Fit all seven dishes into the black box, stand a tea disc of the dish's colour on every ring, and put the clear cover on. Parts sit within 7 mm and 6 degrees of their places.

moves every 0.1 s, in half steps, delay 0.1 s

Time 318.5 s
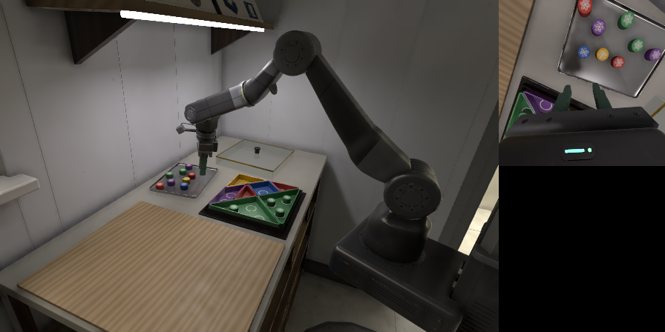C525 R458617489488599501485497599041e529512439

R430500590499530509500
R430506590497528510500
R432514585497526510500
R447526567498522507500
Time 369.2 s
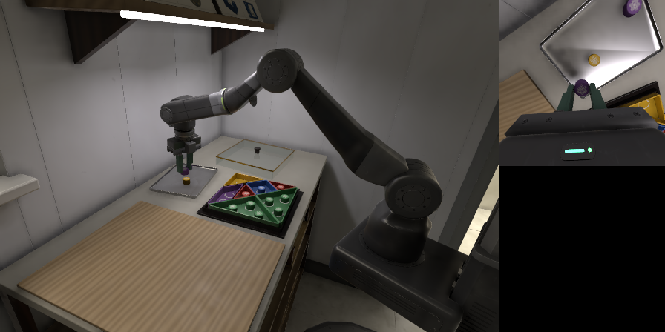C525 R453615478496600504571501571029e527510431

R606500440499510498500
R604506440499510498500
R600514442499510498500
R580526455499508498500
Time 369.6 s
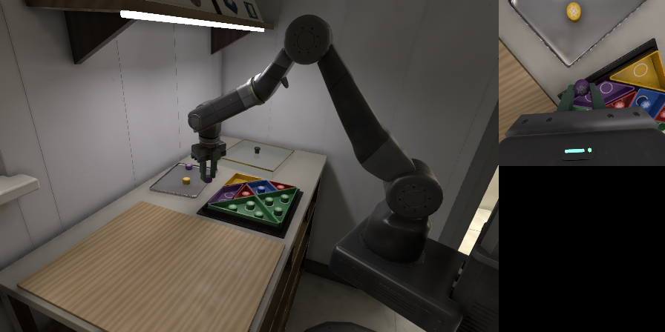C525 R476616465496600504576500565029e539496424

R546540475
R519550489
R507548495
R504536499
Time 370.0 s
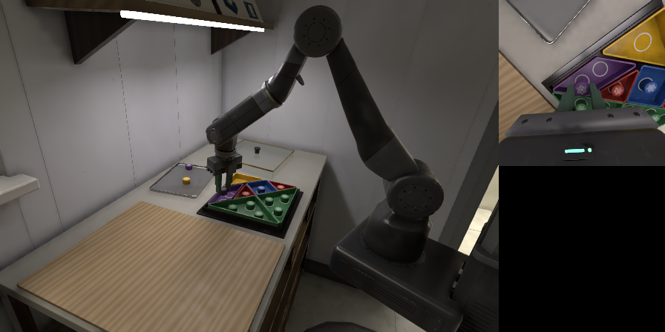C525 R484625460497600504578500563029e537498424

R504526499
R502514499
hold
R503500501
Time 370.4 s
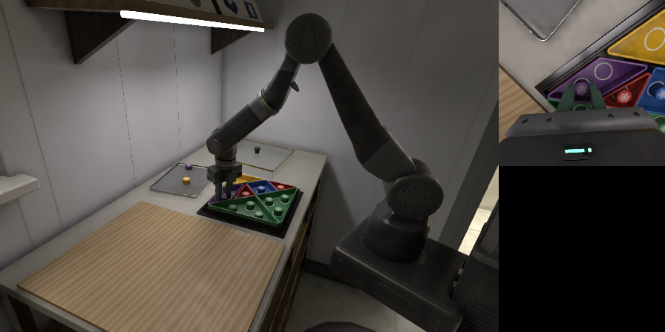C525 R484631460497600504578500563029e534500424

hold
hold
hold
R502498499500500500513
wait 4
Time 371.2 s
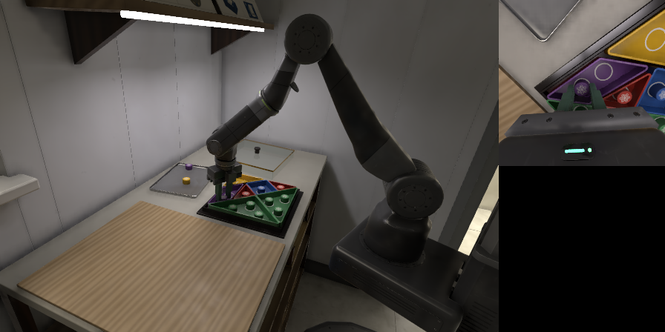C525 R485631460497600504578500563042e534500424

hold
R502494499
R503474501
R498450507
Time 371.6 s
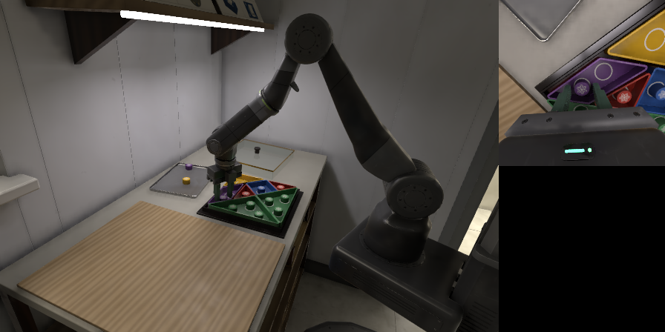C525 R485628460497600504578500563042e536499424

R480438534501496504500
R461440564504492505500
R448460588505490507500
R441482599505488507500
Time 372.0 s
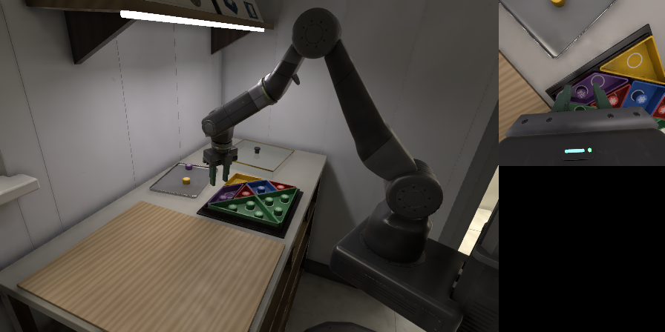C525 R477617472493600506574501567042e538498428

R439496604506488506500
R437498605506490506500
R436498603507490508500
R438498602507488508500
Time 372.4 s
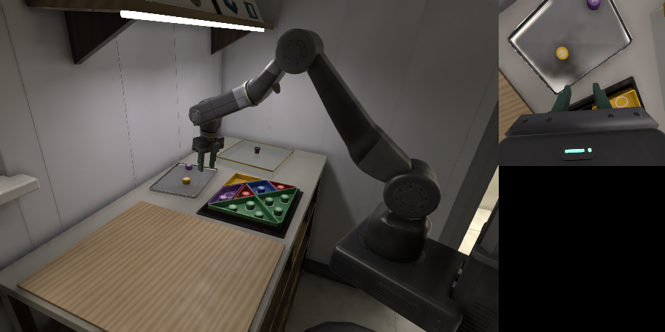C525 R462616495488599509568501573042e530510440

R439498604506488506500
R439502604506488506500
R439510600509490507500
R445518591509490507500
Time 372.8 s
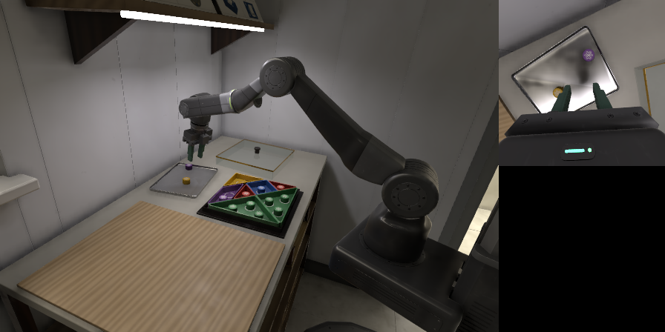C525 R448618518483598512562501579042e523529451

R462530562
R481538532503498503500
R493528511
R499514503
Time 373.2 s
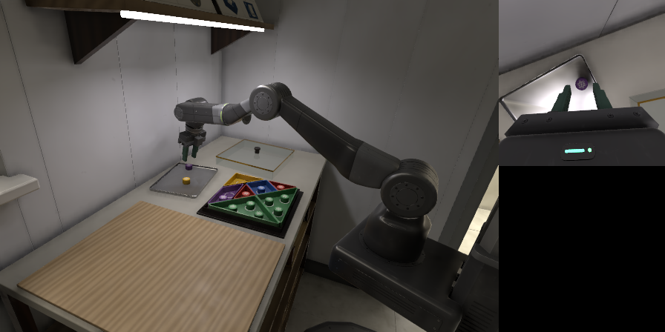C525 R442625527481597514559500581042e519543457

R501506497
R501504497
hold
hold
